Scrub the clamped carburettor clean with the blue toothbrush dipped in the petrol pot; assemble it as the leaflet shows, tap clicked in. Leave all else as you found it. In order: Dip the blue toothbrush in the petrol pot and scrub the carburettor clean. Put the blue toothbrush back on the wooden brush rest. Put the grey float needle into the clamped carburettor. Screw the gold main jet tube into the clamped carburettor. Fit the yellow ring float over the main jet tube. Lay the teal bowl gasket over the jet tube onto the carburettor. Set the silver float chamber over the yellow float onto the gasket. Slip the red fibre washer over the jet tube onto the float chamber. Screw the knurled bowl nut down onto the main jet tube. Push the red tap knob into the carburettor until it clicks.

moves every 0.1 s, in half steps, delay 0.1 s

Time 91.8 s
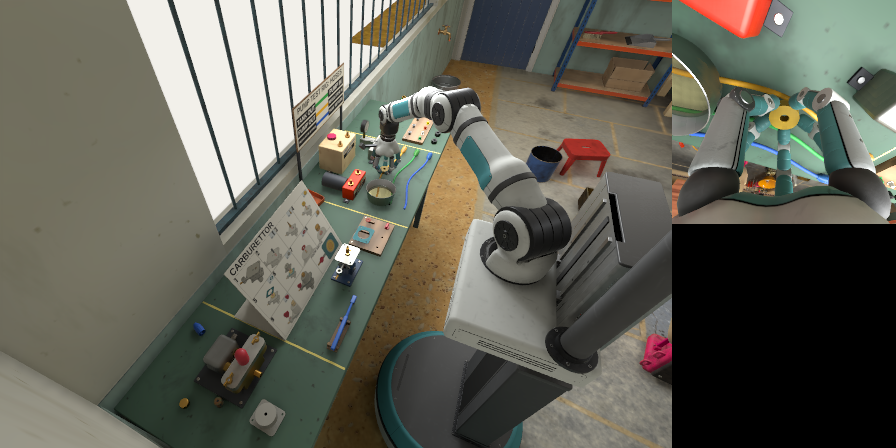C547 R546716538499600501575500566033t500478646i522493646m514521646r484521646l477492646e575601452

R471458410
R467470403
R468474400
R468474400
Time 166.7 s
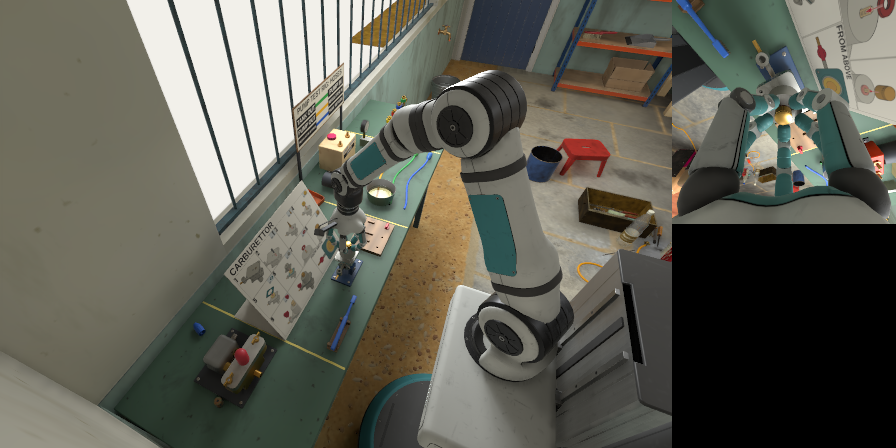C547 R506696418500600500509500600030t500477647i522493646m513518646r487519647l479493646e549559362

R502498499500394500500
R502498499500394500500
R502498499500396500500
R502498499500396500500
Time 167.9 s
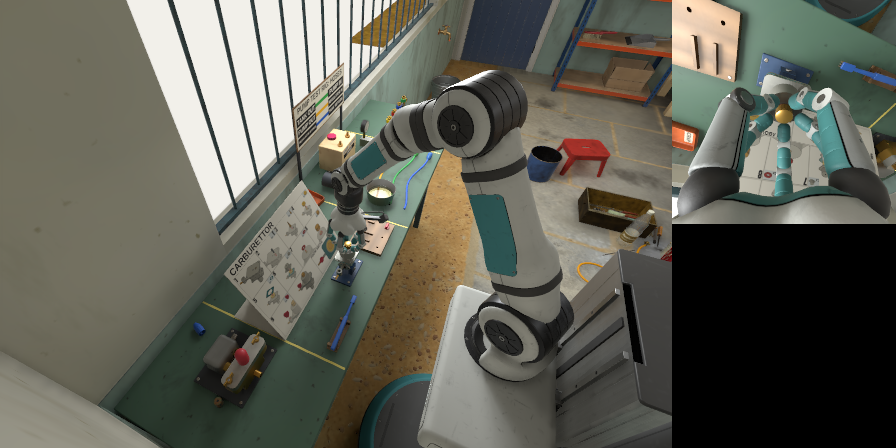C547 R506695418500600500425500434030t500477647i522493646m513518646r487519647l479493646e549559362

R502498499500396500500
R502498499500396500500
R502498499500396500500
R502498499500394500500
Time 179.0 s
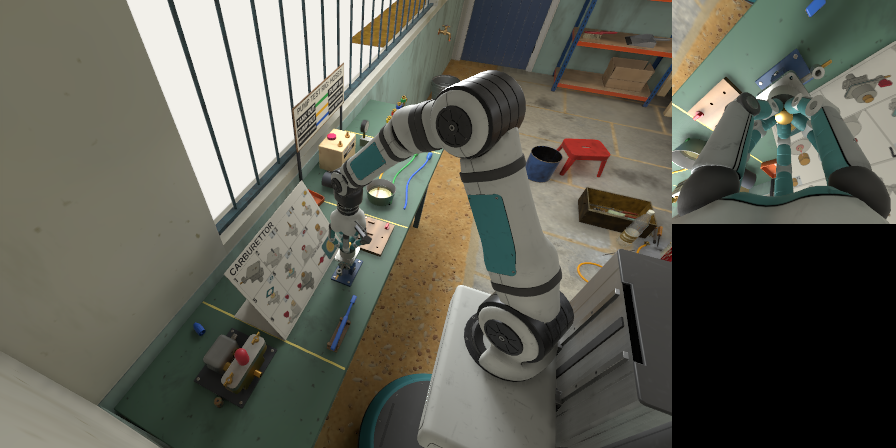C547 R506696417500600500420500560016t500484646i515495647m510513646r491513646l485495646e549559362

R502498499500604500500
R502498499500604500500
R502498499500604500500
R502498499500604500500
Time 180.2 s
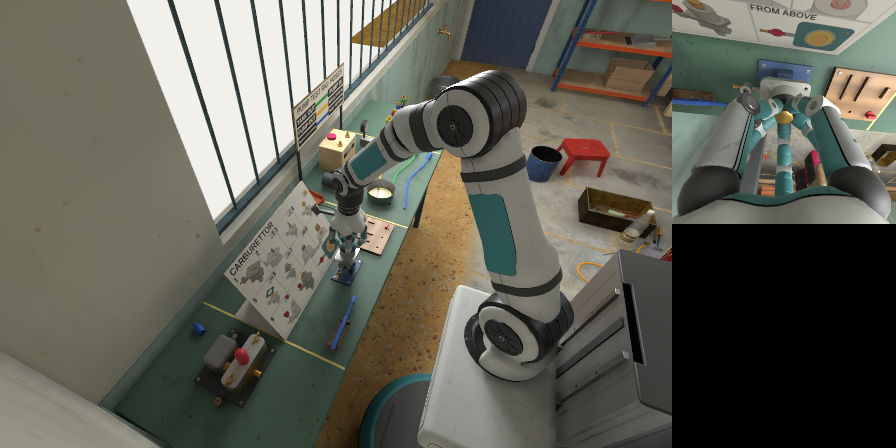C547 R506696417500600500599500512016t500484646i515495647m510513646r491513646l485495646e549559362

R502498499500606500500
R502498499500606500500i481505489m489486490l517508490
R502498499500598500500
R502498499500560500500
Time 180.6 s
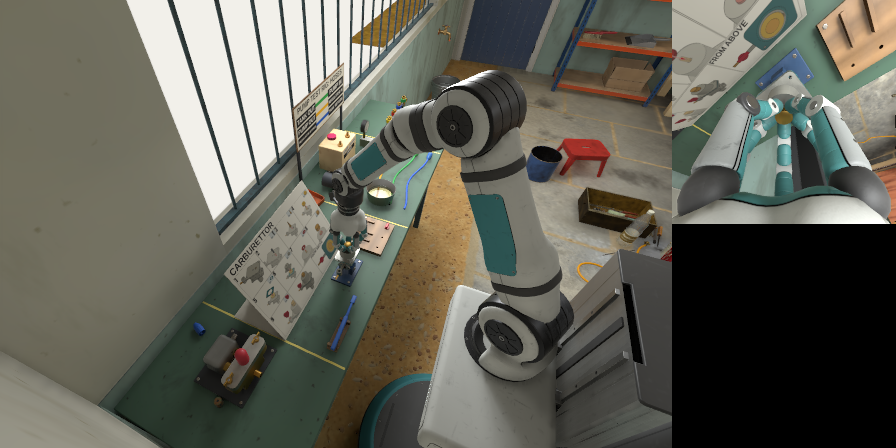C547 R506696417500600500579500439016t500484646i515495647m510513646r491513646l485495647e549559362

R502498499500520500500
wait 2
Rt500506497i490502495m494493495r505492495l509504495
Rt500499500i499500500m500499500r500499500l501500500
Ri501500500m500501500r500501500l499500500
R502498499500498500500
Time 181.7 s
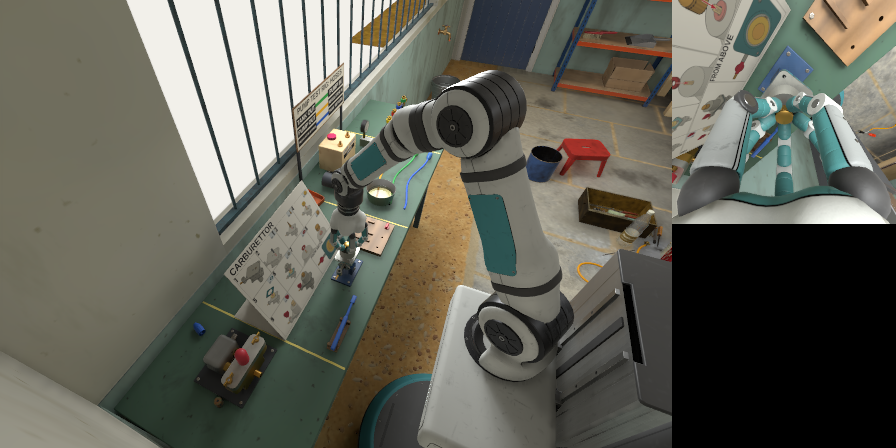C547 R506696417500600500583500444022t500481645i518495647m511516646r489515646l482494646e549559362

R502498499500398500500t500496501i505498500m502503501r497504501
R502498499500396500500i502499500r498502501l498499501
R502498499500396500500
R503498501500396500500
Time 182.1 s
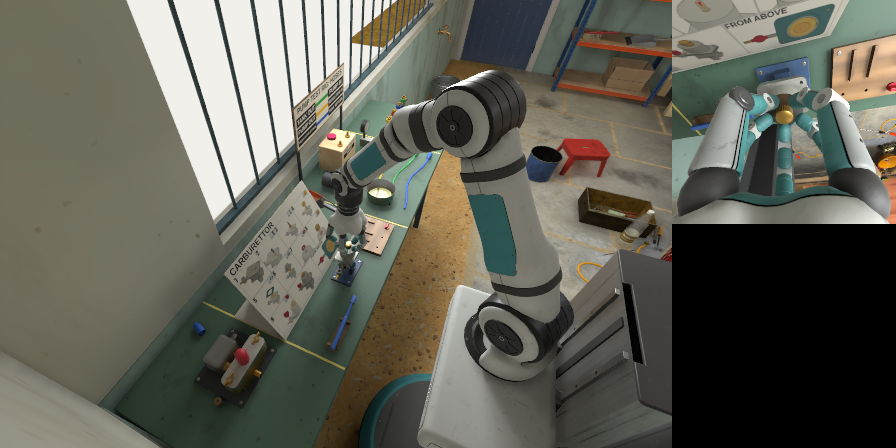C547 R506696417500600500598500519031t500477647i522493647m514519647r486519647l478493647e549559362

R502498499500396500500
R502498499500396500500
R502498499498394501500
R502498499498394501500
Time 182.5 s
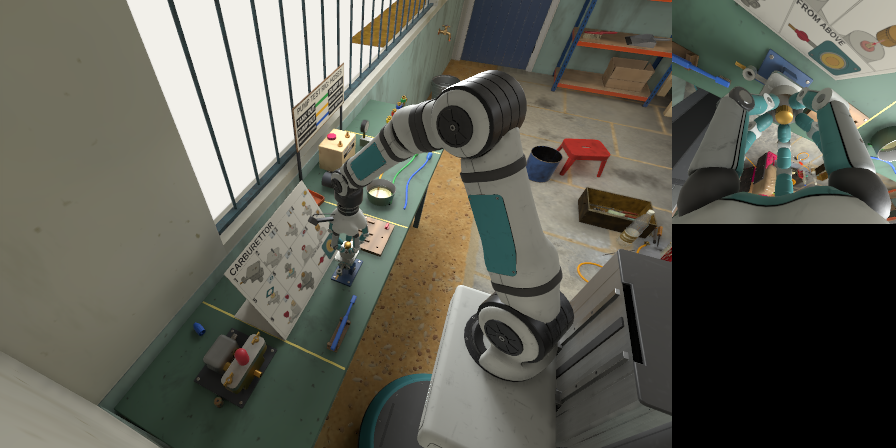C547 R506696417500600500555500583031t500477647i522493646m514519647r486519647l478493647e549559362

R502498499500396500500
R502498499500396500500
R502498499500396500500
R502498499500396500500
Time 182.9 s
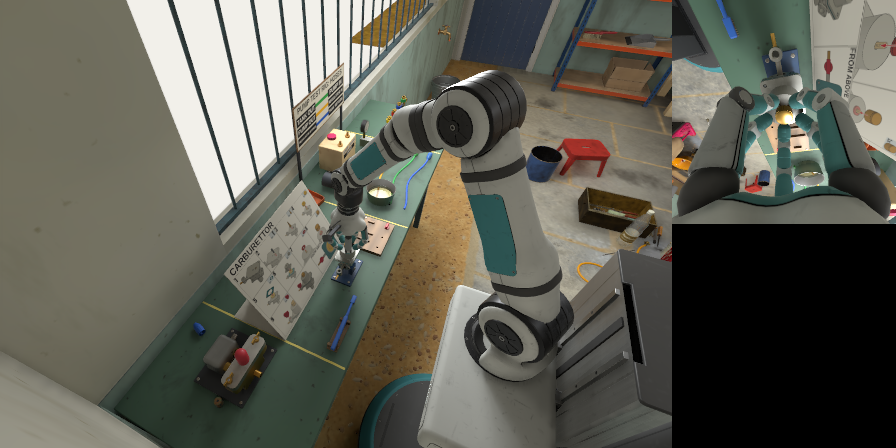C547 R506696417500600500480500598031t500477647i522493646m514519647r486519647l478493647e549559362

R502498499500396500500
R502498499500396500500
R502500499500396500500
R502500499500396500500
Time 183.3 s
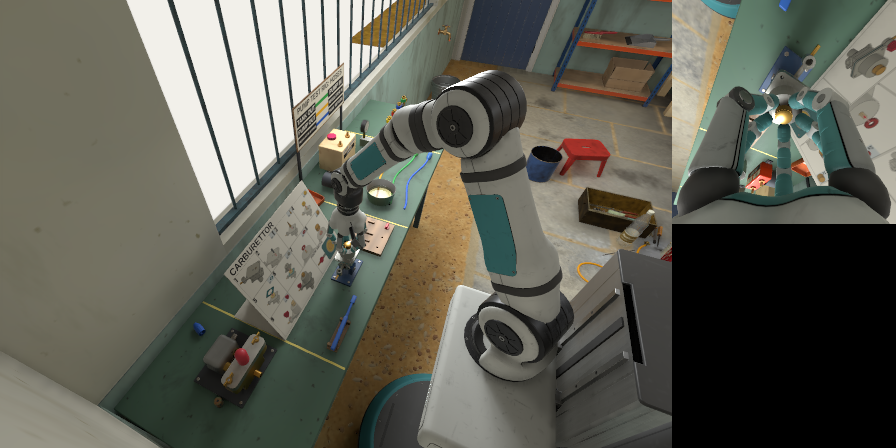C547 R506696417500600500416500555031t500477647i522493646m514519647r486519647l478493647e549559362

R502498499500396500500
R502498499498396501500
R502498499498396501500
R503498501500396500500
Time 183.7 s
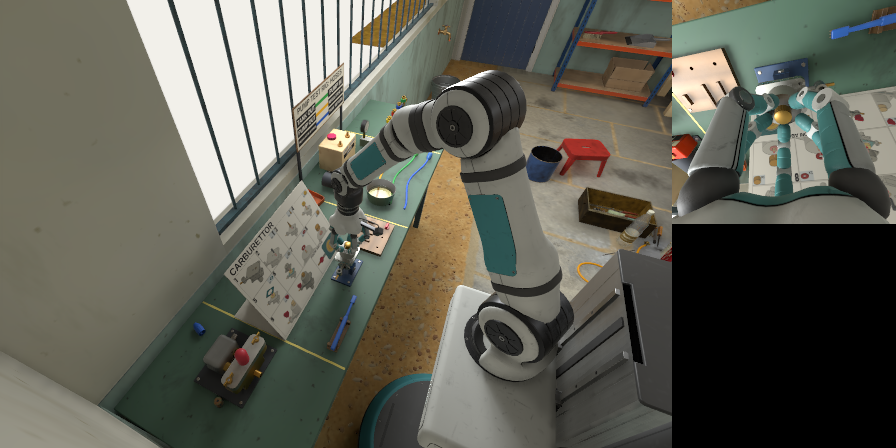C547 R506696417500600499402500479031t500477647i522493646m514519647r486519647l478493647e549559362

R503498501501394502500
R502498499501394502500
R502498499500396500500
R502498499500396500500
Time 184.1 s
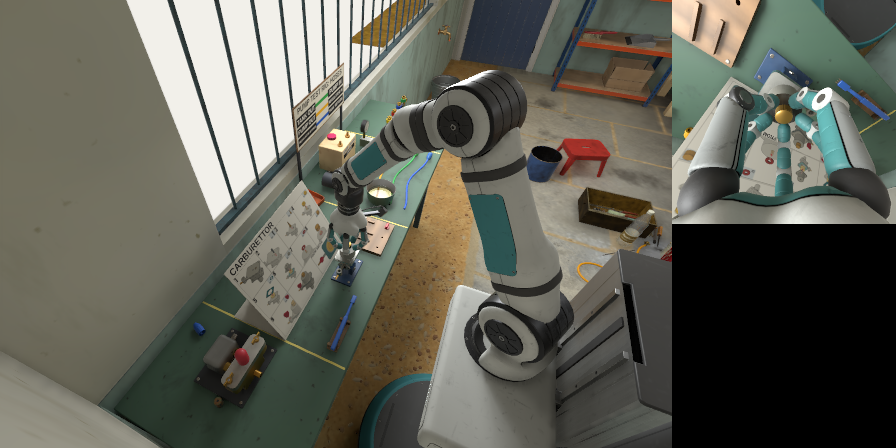C547 R506696417500600500447500415031t500477647i522493646m514519647r486519647l478493647e549559362

R502500499500396500500
R502498499500396500500
R502498499500396500500
R502498499501402502500
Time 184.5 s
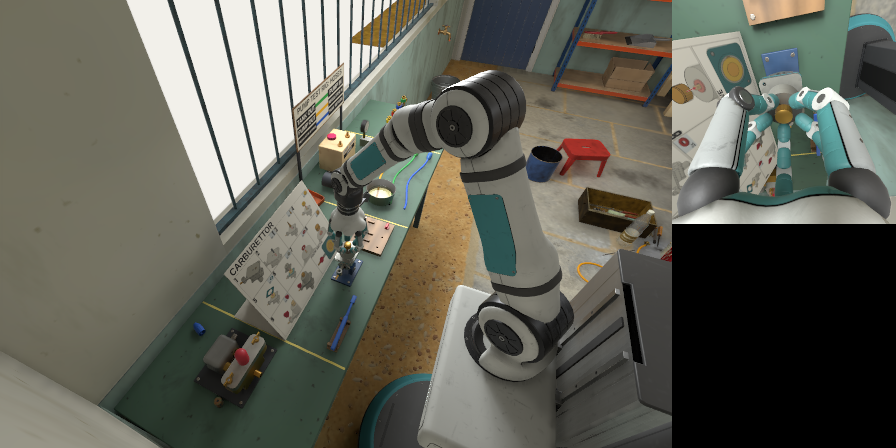C547 R506696417500600500523500403031t500477647i522493646m514519647r486519647l478493647e549559362

R502498499501440502500
R502498499500480500500
hold
hold
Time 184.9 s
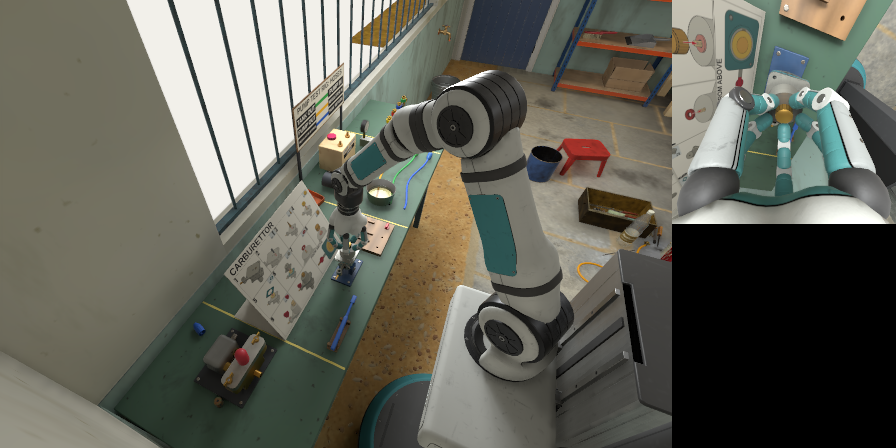C547 R506696417500600500548500412031t500477647i522493646m514519647r486519647l478493647e549559362

Rt500503500i497501500m498497500r502497500l504502500
Rt500505500i496502500m497496500r503496500l506502500
Rt500505500i496502500m497495500r503495500
R502498499500502500500t500505500i495502500m497495500r503495500l506502499
Rt500505500i495501500m497495499r503495499l506502499
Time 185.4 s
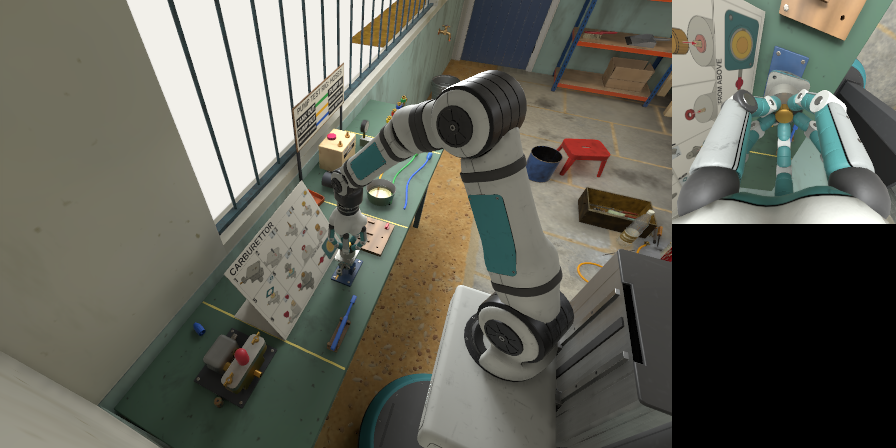C547 R506696417500600500548500412021t500481647i519494647m511515647r489515647l483494647e549559362

R502498499500508500500t500500499i495501500m496495500r504495500l506502500
R502500499500546500500t500503498i496501497m497496497r503496497l505501497
R502500499500584500500t500508495i489504493m493490493r507491493l511503493
R503500501500600500500t500513493i483506489m489486488r510486489l517505488
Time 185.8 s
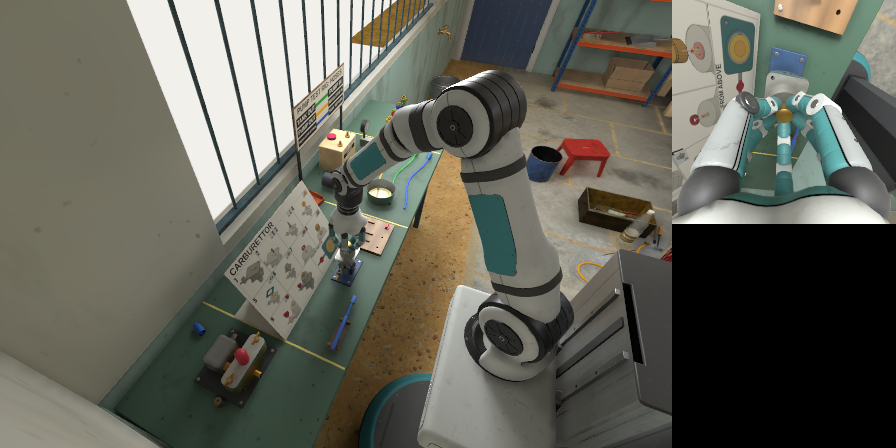C547 R506696417500600500525500403018t500482647i517494647m510513647r491513647l485495648e549559362

R503498501500604500500t500514493i482507489m488485489r511485489l518506488
R503498498500606500500
R503498498500604500500t500512494i484507490l518504489
R503498498500604500500i484508490
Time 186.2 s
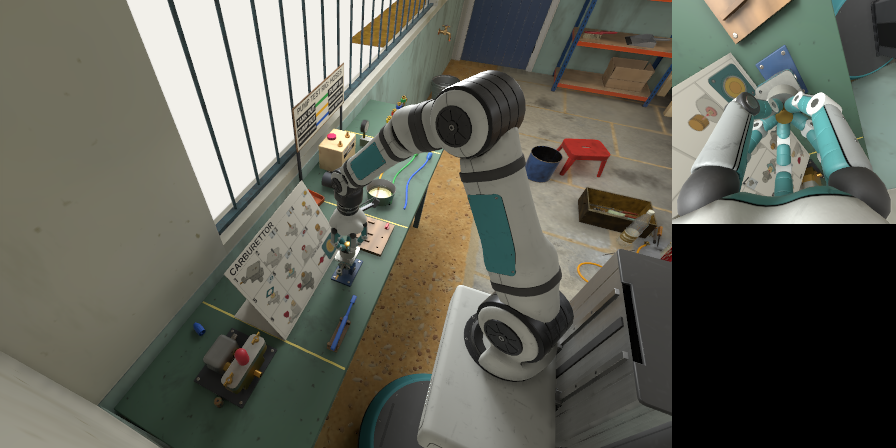C547 R506696417500600500449500414015t500484646i515494646m509512647r490512646l485496646e549559362

R503498498500604500500m489485489l518503489
R503498498500604500500
R502498496500604500500
R501498497500606500500
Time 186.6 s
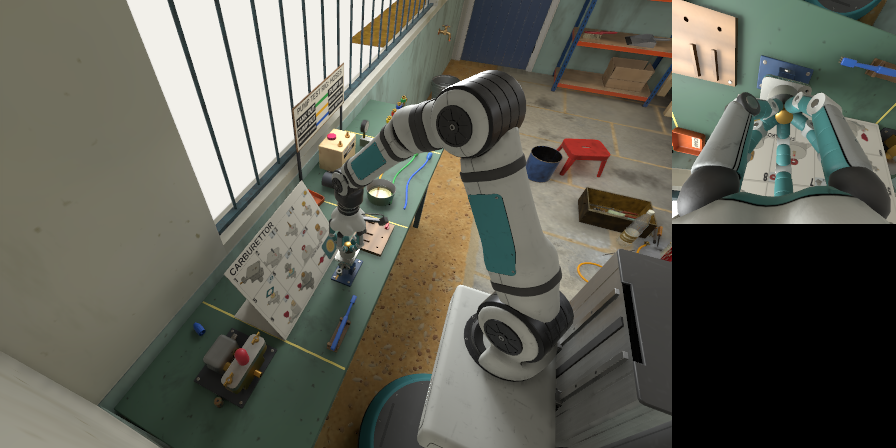C547 R506696418500600500403500475015t500484646i516494646m509512647r490512646l486496646e549559362

R501498497499606498500
R501498497499604498500
R501498497500604500500
R502498496501604502500
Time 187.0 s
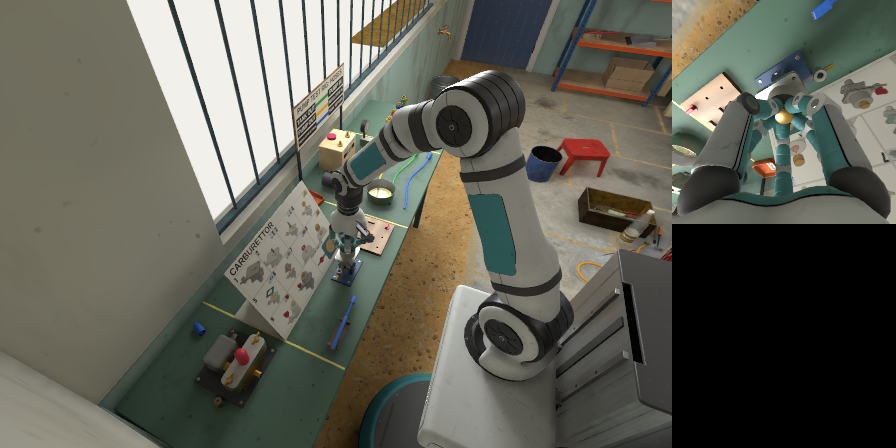C547 R506696418500600500415501552015t500484646i516494646m509512646r490512646l486496646e549559362

R501498497500604500500
R501498497500604500500l519502489
R501498497500604500500
R501498497500604500500
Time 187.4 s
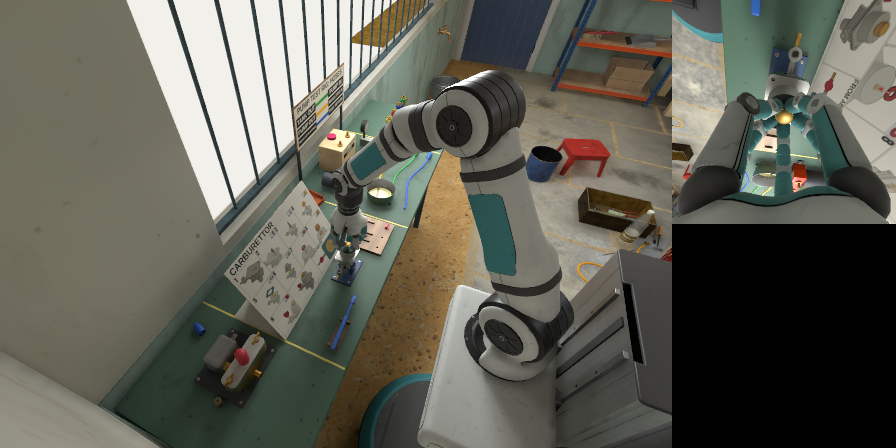C547 R506696418500600500477500597015t500484646i516495646m509513647r490512646l486496646e549559362

R501498497500606500500
R501498497500606500500
R501498497501604502500i485508490r512487489
R501498497501604502500
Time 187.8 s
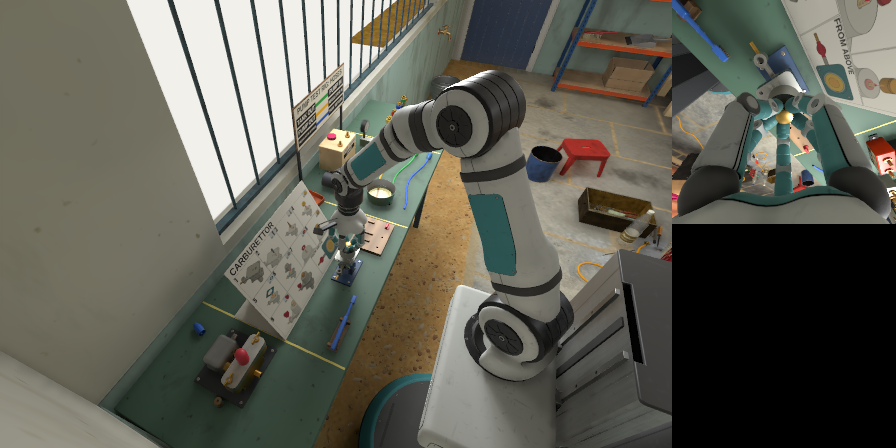C547 R506696417500600500553500585015t500484646i516495646m509513647r490512646l486495646e549559362

R502498499500604500500
R500498500500604500500
R502498499500604500500
R502498499500604500500
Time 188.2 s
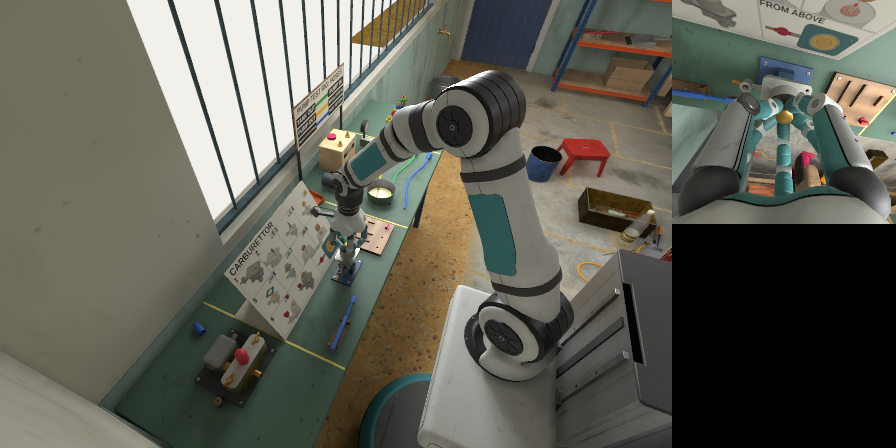C547 R506696417500600500598500522016t500484646i516495646m509513647r490512646l486495646e549559362

R502498499500604500500
R502498499500606500500
R502498499500598500500
R502498499500560500500
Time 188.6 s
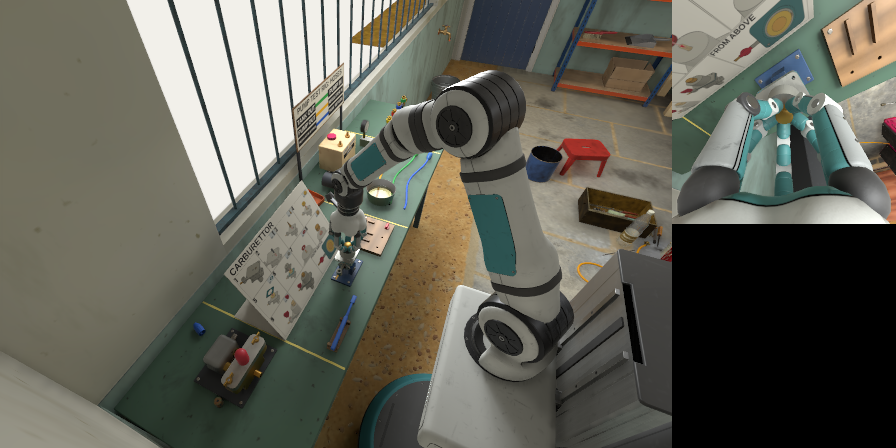C547 R506696417500600500584500446015t500484646i516495646m509513647r490512646l486495646e549559362

R502498499500522500500
hold
hold
R502498499500498500500t500509495i488506493m492488492r509490493l514503492
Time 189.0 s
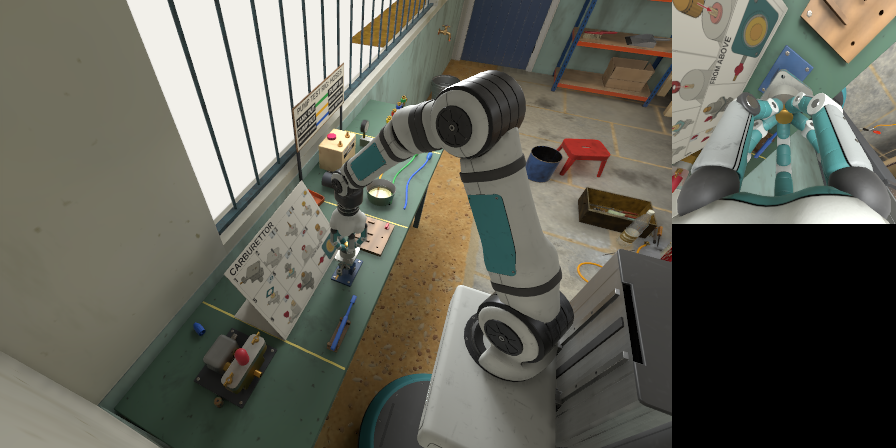C547 R506696417500600500573500432015t500484646i516495646m509513647r490512646l486495646e549559362

Rt500503499i496502498m497496498r503497498l505501498
R502498499500498500500t500499500i501500500m501500500r500501500l499500500
hold
R502498499500498500500t500499499m500500499r500500499
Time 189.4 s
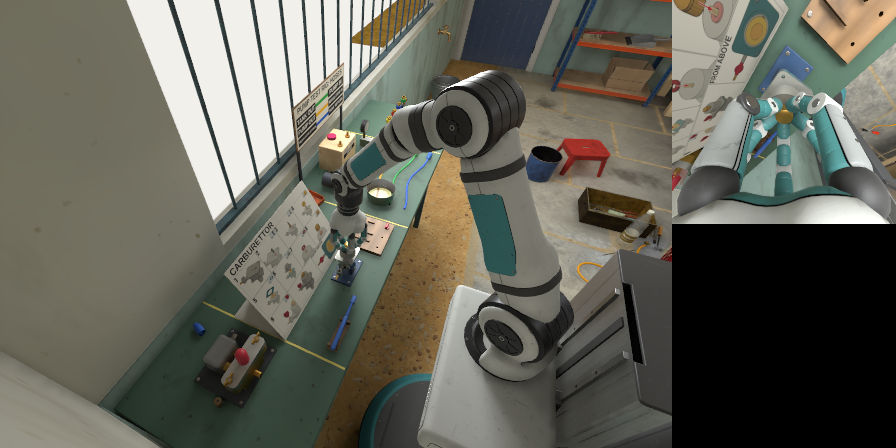C547 R506696417500600500574500433019t500483647i517494647m510514647r489513647l484495647e549559362

R502500499500492500500i501500499m500501499r500500499l500499499
R502498499500456500500t500497499i503499499m502502499r498502499l498499499
R502498499500416500500t500495500i505498500m504505500r497505500l493497500
R503498501501400502500t500495500l494498500
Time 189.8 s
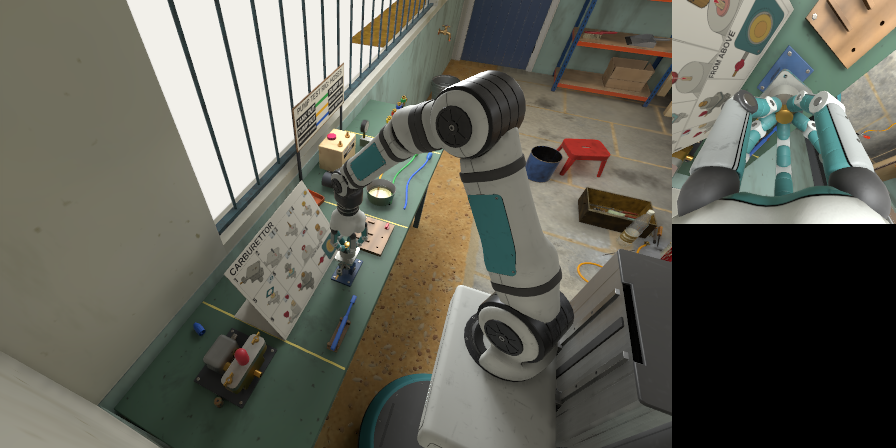C547 R506696417500600500588500452022t500480646i519494646m511515646r488514646l483494646e549559362

R503498501501398502500t500498501i502499501
R502498499500396500500m501501500
R502498499500396500500
R502500499500396500500
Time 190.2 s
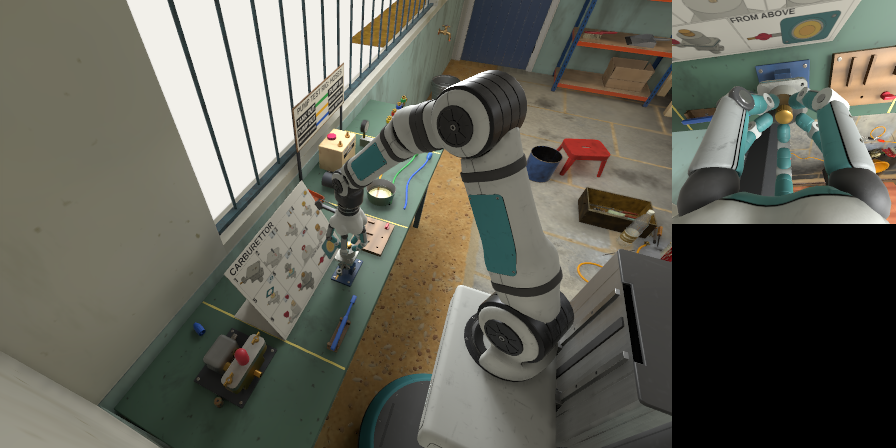C547 R506696417500600500596500528031t500477647i522493647m514519647r486519646l478492646e549559362

R502498499500398500500
R502498499500398500500
R503498501500396500500
R503500501500396500500
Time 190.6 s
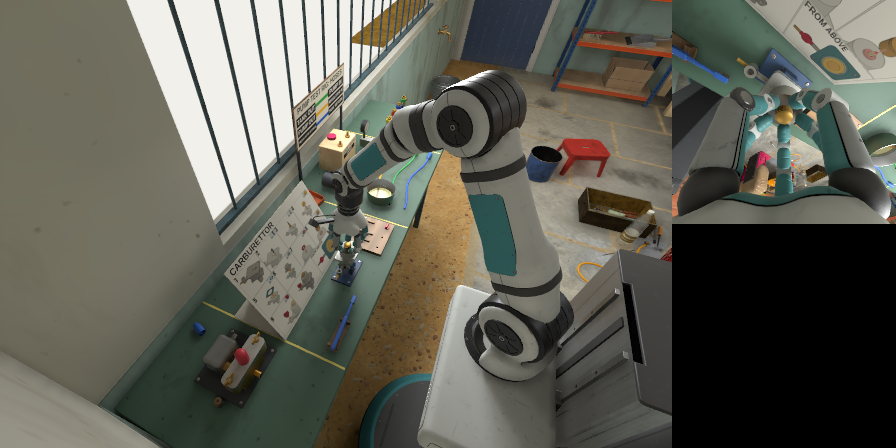C547 R506696417500600500549500587030t500477647i522493647m514519646r486519646l478492646e549559362

R502498499500396500500
R502498499500396500500
R502498499500398500500
R502498499500398500500
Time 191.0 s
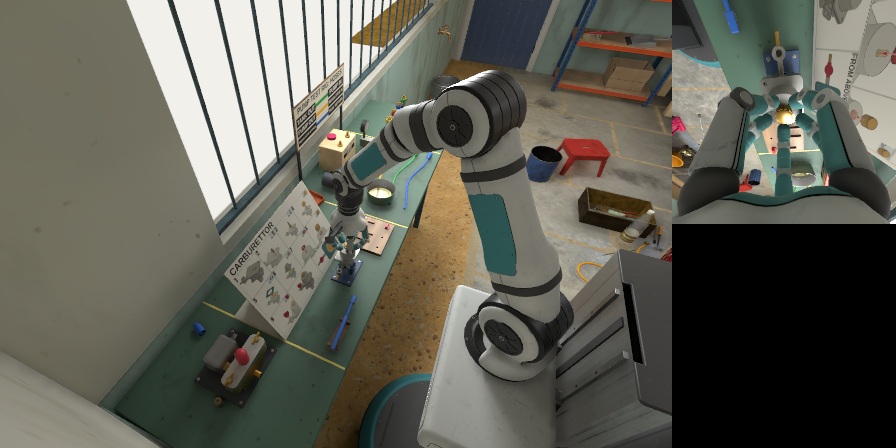C547 R506696417500600500473500596030t500477647i522493647m514519646r486519646l478492646e549559362

R502498499500396500500
R502500499500396500500
R502500499500398500500
R503498501500398500500
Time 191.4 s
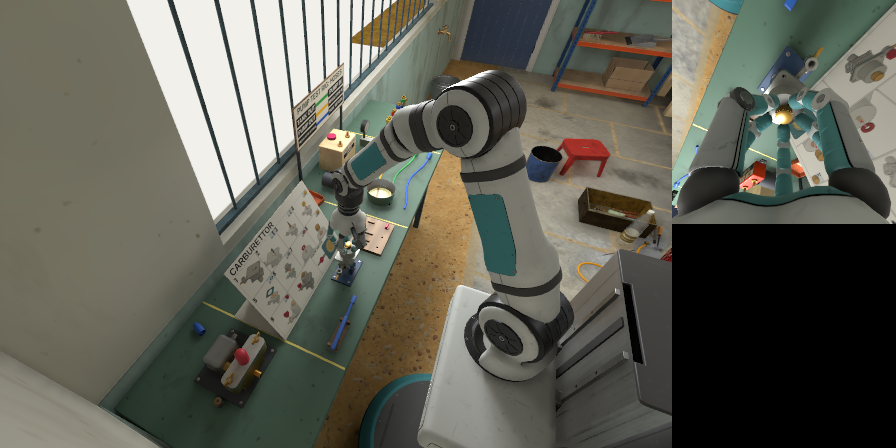C547 R506696417500600500413500549030t500478647i522493647m514519646r486519646l478492646e549559362

R503498501500396500500
R502498499500396500500
R502498499500396500500
R502498499500396500500
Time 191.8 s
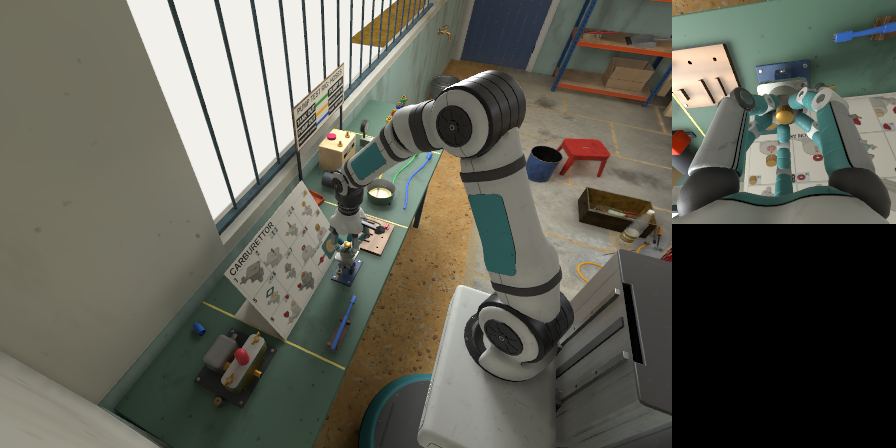C547 R506696417500600500404500473030t500477647i522493647m514519646r486519646l478492646e549559363

R502498499500398500500
R502500499501398502500
R502500499501396502500
R502498499500398500500
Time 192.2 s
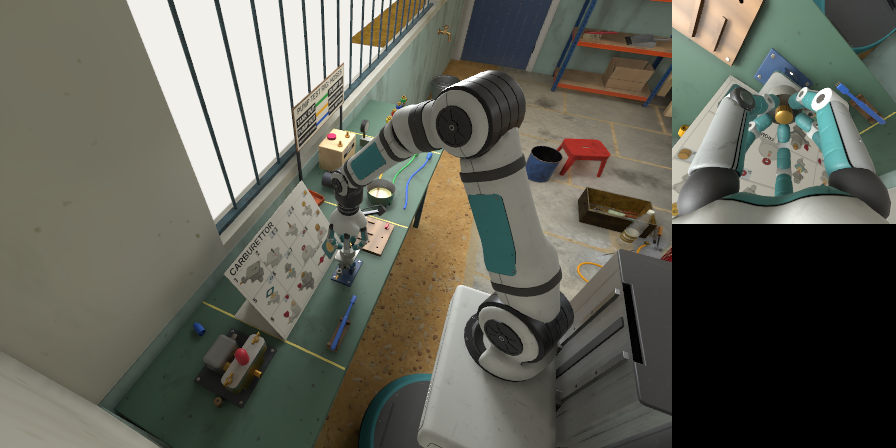C547 R506696418500600500451500413030t500478647i522493647m514519646r486519646l478492646e549559362

R502498499500428500500
R502498499500470500500
hold
hold
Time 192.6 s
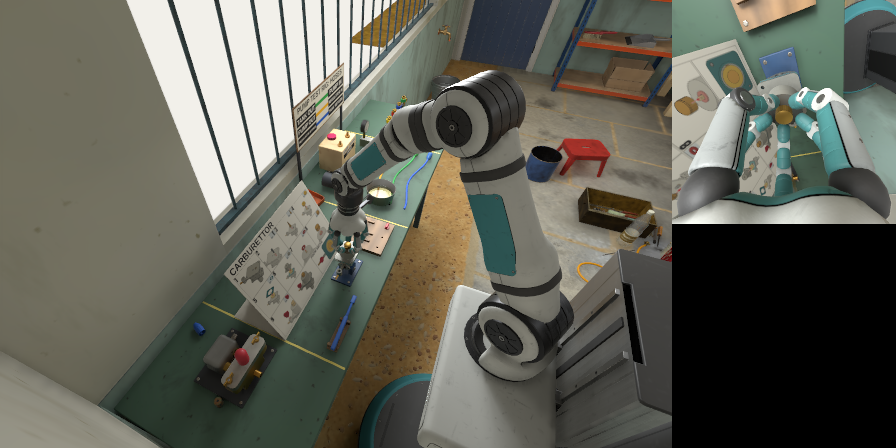C547 R506696417500600500491500400030t500478647i522493647m514519646r486519646l478492646e549559362

Rt500503500i498501500m499498500r501499500l502501500
Rt500505500i495502500m497496500r503497500l504502500
Rt500505500
R502498499500502500500t500505500i495502500m497496500r503496500l504502500
Rt500505500i495502500m497496500r503496500l505501500
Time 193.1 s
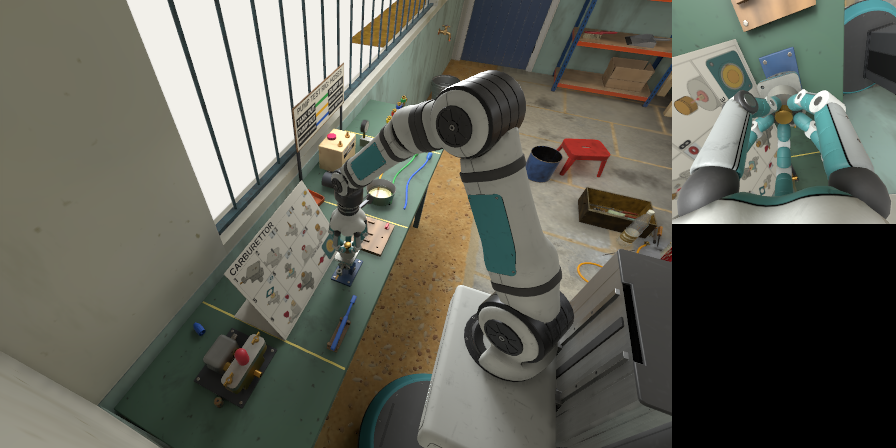C547 R506696417500600500491500400022t500482647i518494647m512516647r488516646l481494646e549559362

R502498499500508500500t500501500i495502500m497496500r503496500
R502500499500544500500i499500499m498498500r500499500l505501500
R502500499500584500500t500506497i493502496m496495496r504495496l506502496
R502500499500602500500t500512494i486505492m492489492r508489492l513504492
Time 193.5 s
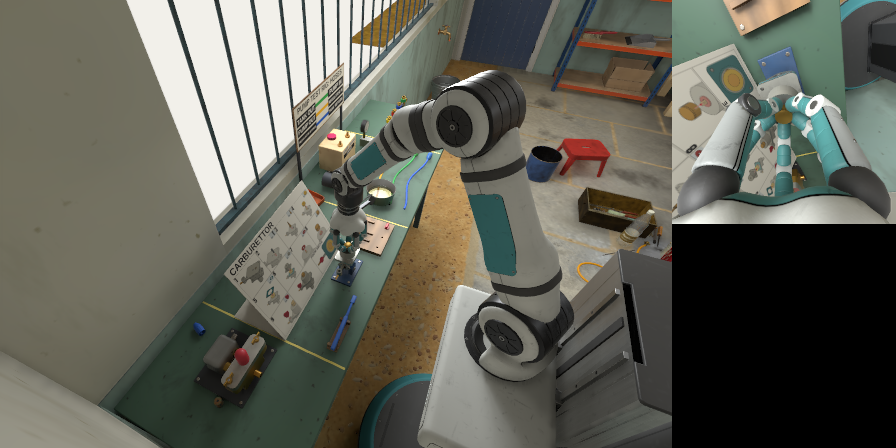C547 R506696417500600500468500405019t500483647i516495647m510514648r490514647l483495648e549559362

R502500499500604500500t500515492i481507488m489485488r511485489l518505488
R502498499500602500500r510486490
R502498499500604500500i482506489
R502498499500604500500i482505489l517503490
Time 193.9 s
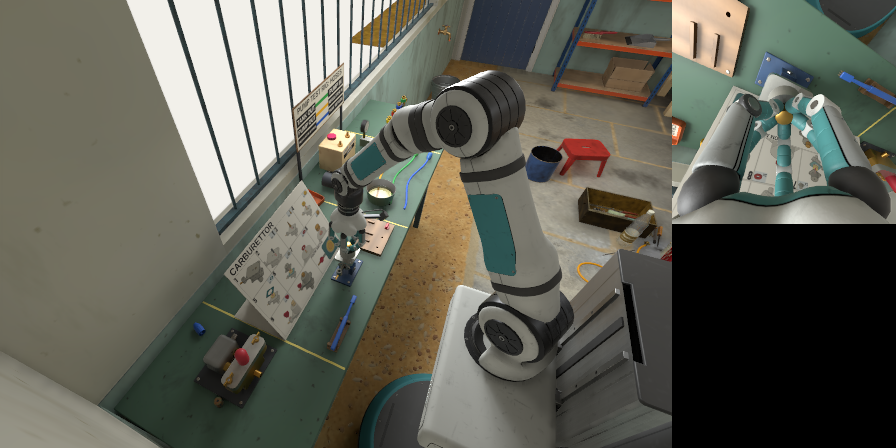C547 R506696418500600500410500456015t500485646i515496646m510512646r491513646l484496646e549560363

R502498499500604500500m488486489
R502498499500604500500
R500498500500604500500
R500498500501604502500
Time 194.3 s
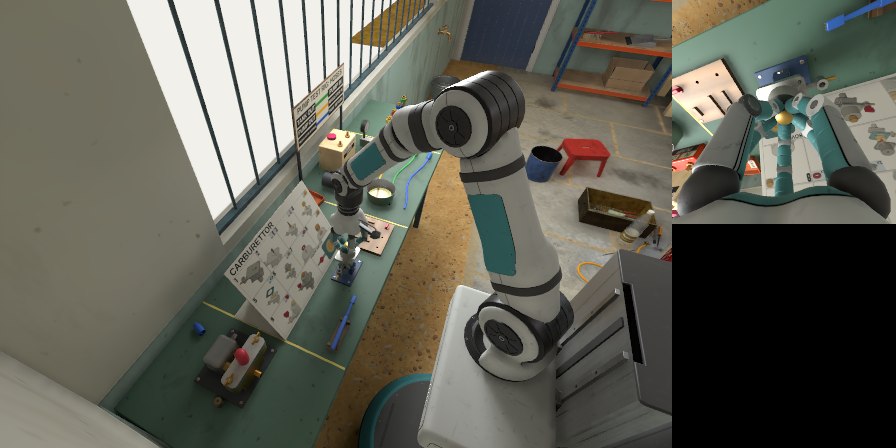C547 R506696417501600500405501532015t500485646i515495646m510512646r491514646l484496646e549560363

R502498499501604502500
R502498499500604500500i483507489m486488489r507485491l517501490
R500498500500604500500
R500498500501604502500
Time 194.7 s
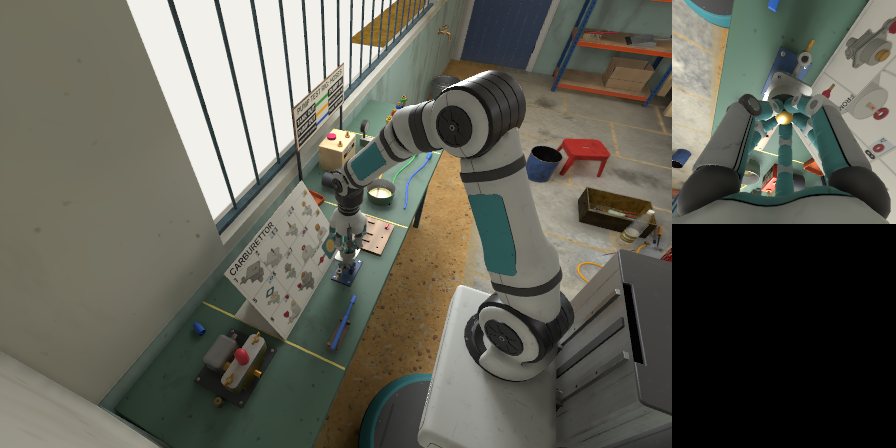C547 R506696417500600499456501590015t500485646i515494646m511511646r492514646l484497646e549560363

R503498501501604502500
R503498501500604500500i483509489m485489489r506484491l517500490
R501498502502606499500
R501498502502606499500i484510489m483490489r504483491l516499491
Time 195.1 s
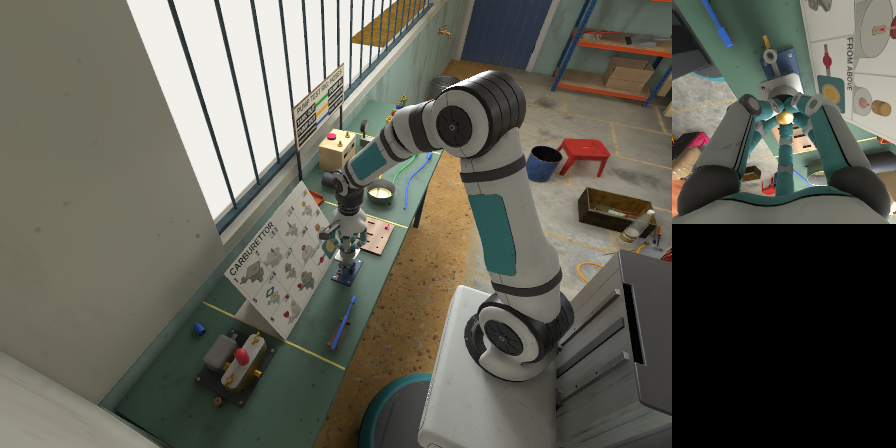C547 R506696417500600499532501595016t500485646i514494646m512511646r493515646l485496645e549560363

R503500501501604502500
R503500501501598502500
R503498501502562499500t501513493i484511489m482490489r503482490
R503498501501524497500
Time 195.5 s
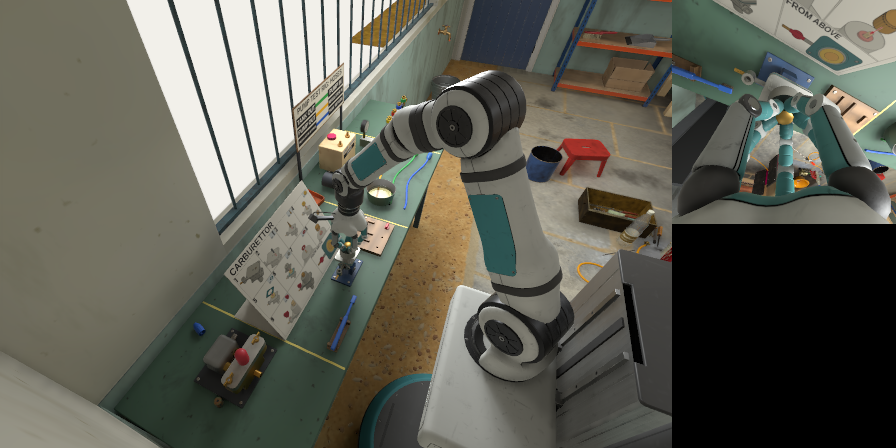C547 R506696417499600500586501550016t500485646i514494646m512511646r493515646l486495645e549559362

R503500501500506500500
hold
Rt501513493i485512490m481491489r502481490
Rt501510495i488507492m489490492r505488493l512500494
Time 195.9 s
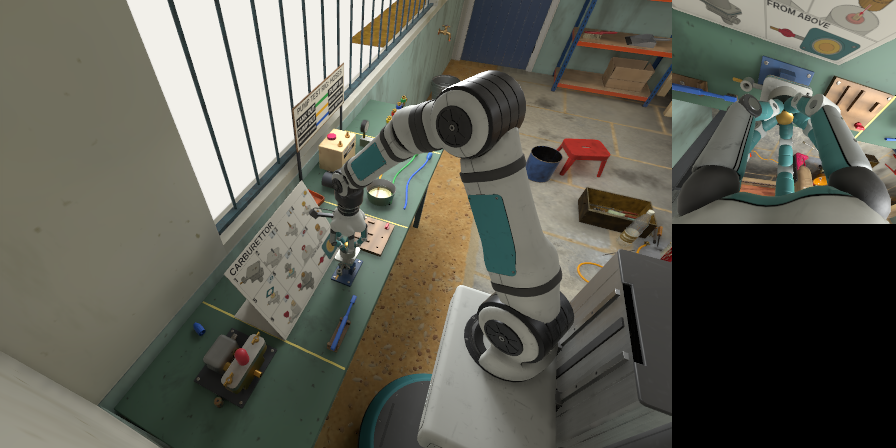C547 R506696417499600500589501546016t500485646i514494646m512511646r493515646l486495645e549559363

Rt500503498i496503498m495497498r501495498l504500498
Rt500499500i500499500m501500500r500501500l499500500
Ri501500500m500501500
R503500501t500499500m500501500r499500500
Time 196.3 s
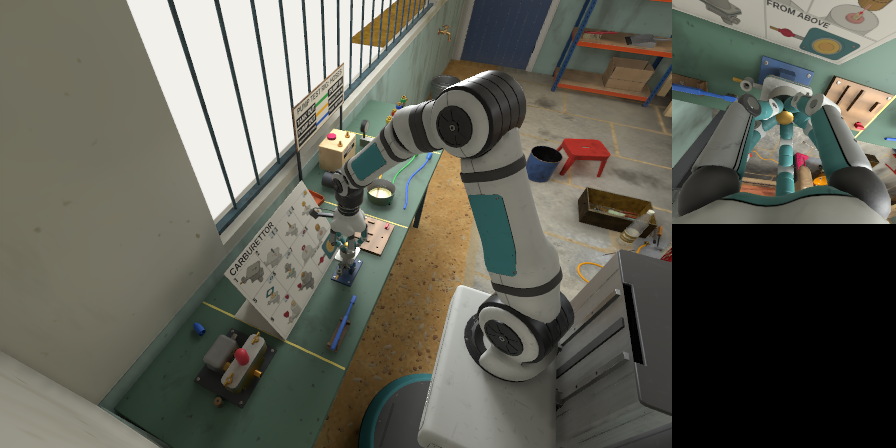C547 R506696417499600500589501546018t500484647i515493647m513511646r493516646l484495646e549559362

Ri501501500m500501500r499500500l500499500
Rt500497500i503500500m501503500r497502500l498499500
Rt500492500i508499500m503508500r494505500l493497500
Rt500490500i510498500m503509500r493505500l491497500
